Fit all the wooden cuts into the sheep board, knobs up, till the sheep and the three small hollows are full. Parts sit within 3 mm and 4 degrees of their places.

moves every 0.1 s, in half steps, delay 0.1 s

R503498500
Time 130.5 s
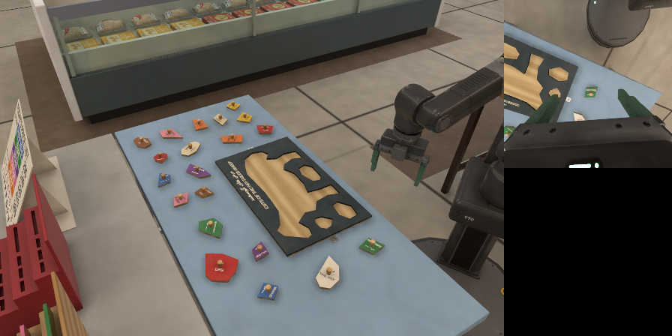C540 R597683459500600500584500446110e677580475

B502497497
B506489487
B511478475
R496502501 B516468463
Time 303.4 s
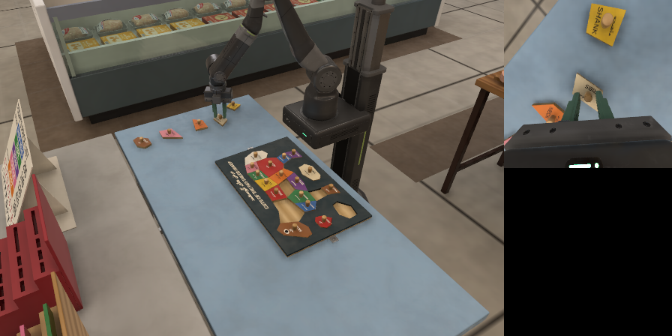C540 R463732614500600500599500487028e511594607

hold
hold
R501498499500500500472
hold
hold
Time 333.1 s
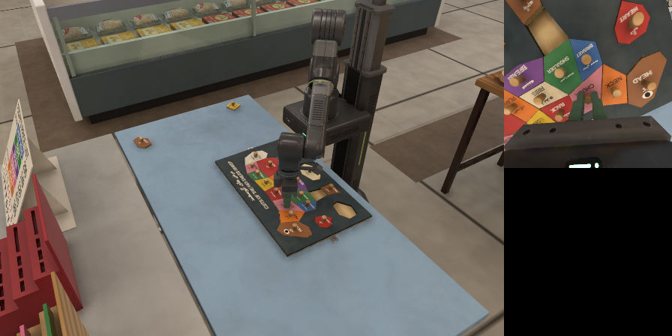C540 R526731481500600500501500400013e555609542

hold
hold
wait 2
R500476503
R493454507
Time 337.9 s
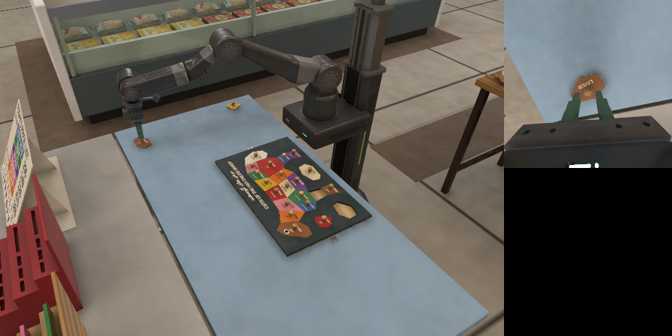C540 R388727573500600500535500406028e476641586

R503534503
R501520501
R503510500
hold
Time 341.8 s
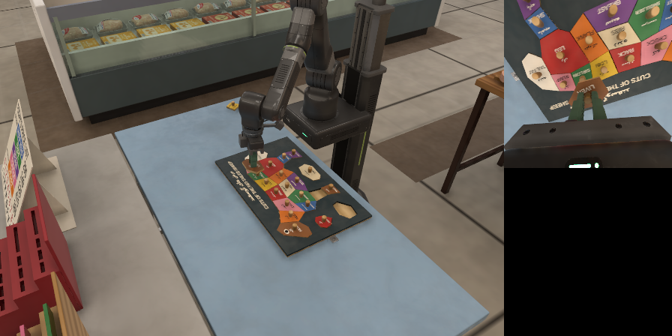C540 R504717512499600500522501402013e547593563

R598498449
R596498450499502499500
R598498452499504499500
R599498451
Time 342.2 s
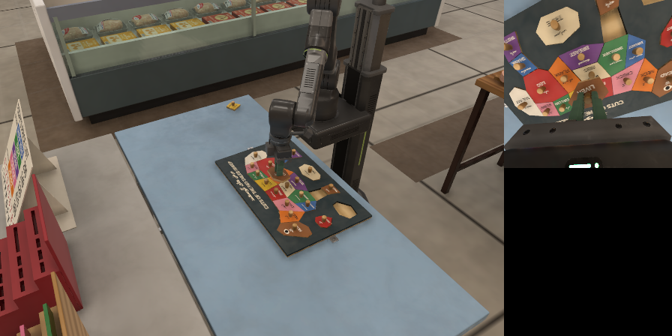C540 R523717502499600500520500402013e555594560

R598500449500502500500
R596500450500504500500
R598498452
R598498449499502499500
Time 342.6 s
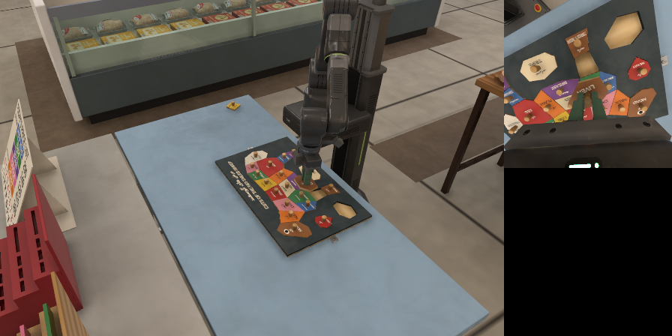C540 R547717489499600500517501401013e568596555

R596504450499504499500
R593512453
R576528461499502499500
R555542473
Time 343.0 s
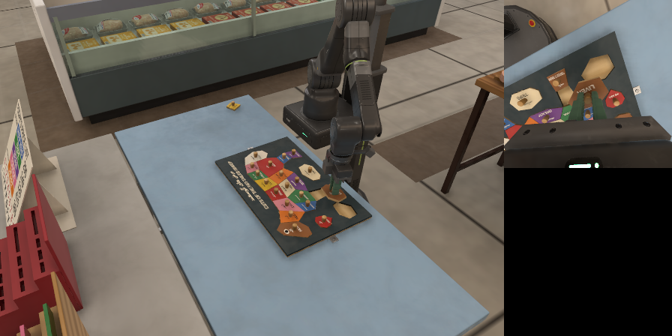C540 R568719479499600500515500401013e578602548

R529544487
R510534496
R499518501
hold
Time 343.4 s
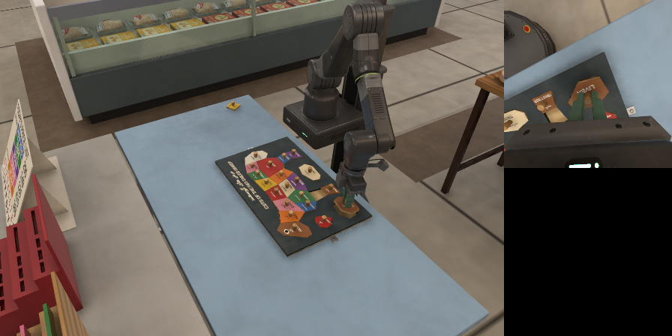C540 R573728476500600500515500401013e580606544

hold
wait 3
R497500503
hold
R498498504
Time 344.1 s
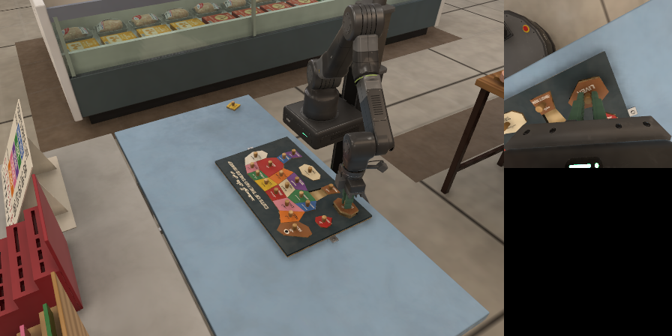C540 R573728476500600500515500401013e580606544

hold
hold
R499502501500504500500
R499506501
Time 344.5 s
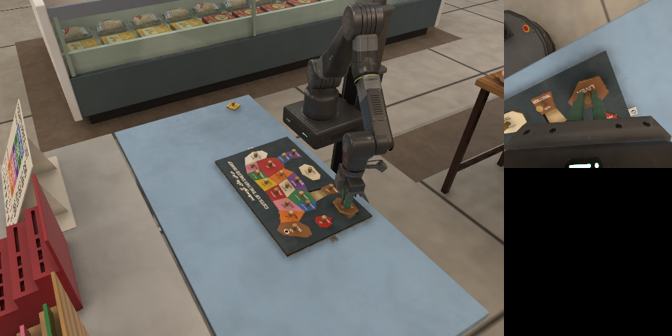C540 R573728476500600500515500401013e580606544

R499510501500502500500
R500512503
R500512503
R501510501
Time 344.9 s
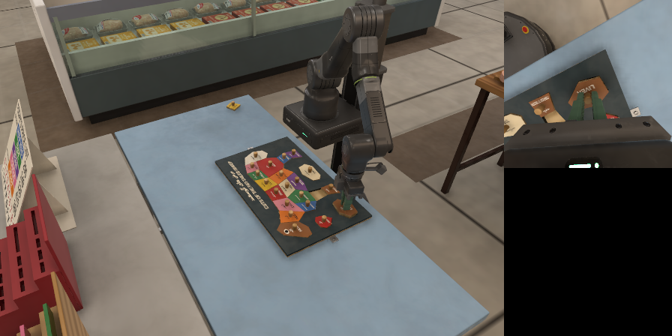C540 R573730476500600500513500401013e580607542

R500506500
hold
hold
R500500503500500500515
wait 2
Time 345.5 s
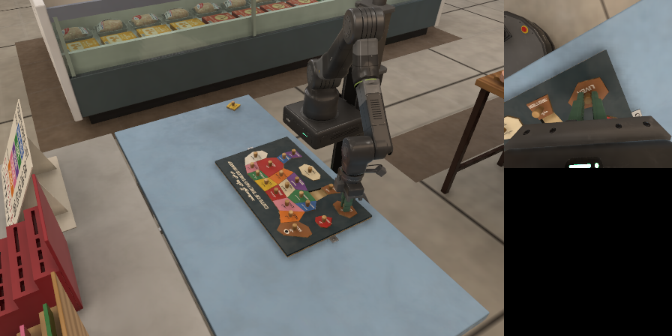C540 R573731476500600500513500401013e580608542

hold
hold
hold
R499498501
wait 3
R500478503
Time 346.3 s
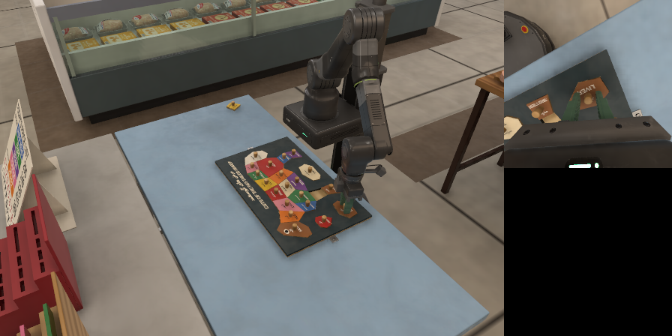C540 R573732476500600500513500401028e580608542

R496456507
R482448531500494500500
R463456560500488500500
R450470578500486500500
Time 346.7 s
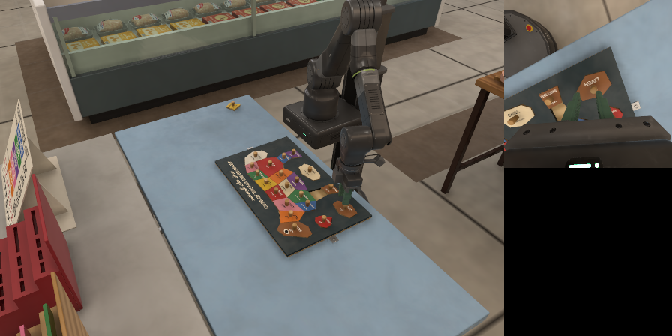C540 R569722483500600500517500401028e578600550

R444486586500484500500
R442496587500482500500
R442498587500482500500
R442498590500482500500
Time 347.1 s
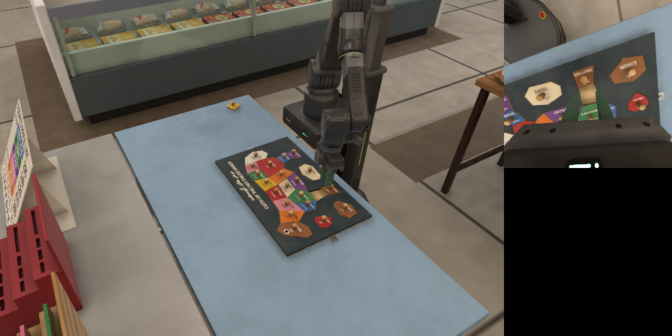C540 R556721501500600499530499405028e571592561

R442500590501482501500
R442500590501484501500
R442498587501484501500
R441498589500484500500
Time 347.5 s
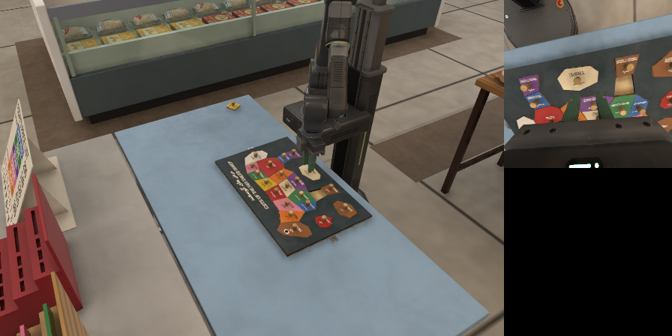C540 R543721520500600500542500409028e565587570

R442500590500482500500
R442500590501484501500
R444498589501484501500
R444498589501484501500
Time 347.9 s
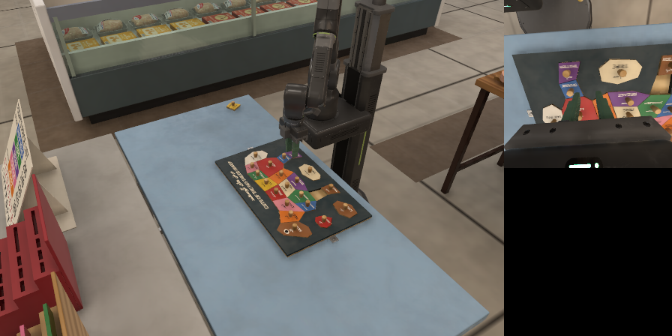C540 R530721540500600499553499415028e559583579

R442498590501484501500
R444500592500484500500
R445500590500486500500
R446500592501486501500
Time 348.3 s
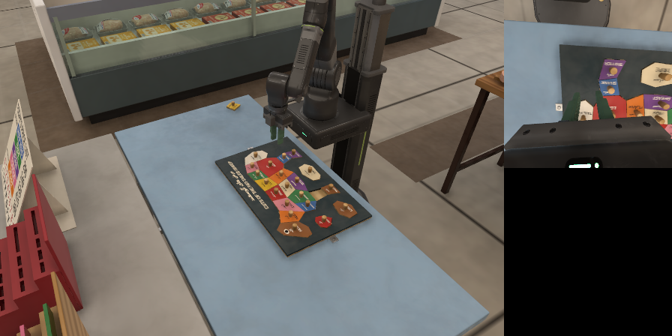C540 R518721559501600499563499422028e553581588

R446498592501484501500
R449498592501484501500
R451500593501484501500
R451500593501484501500
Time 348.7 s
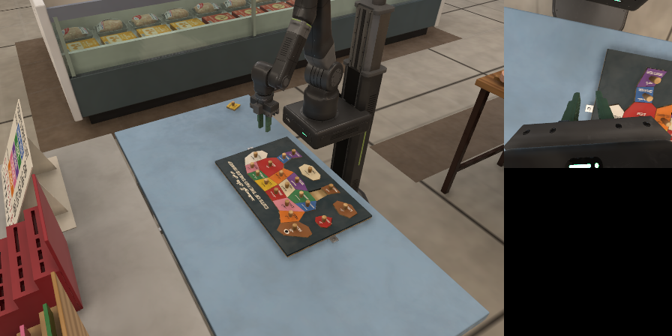C540 R508721577500600499570499429028e549580594

R449500595501486501500
R449500595503486500500
R452498595503484500500
R455498595501484501500
